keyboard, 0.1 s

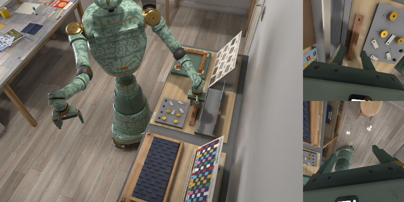R -493 1108 735, 1 100 1, -96 1 -26, 110. L 220 1392 1044, 0 100 -1, -94 0 33, 47. Base. Camera 1510, -5 79 62, 100 6 0

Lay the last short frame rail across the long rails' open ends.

L> f10 l1
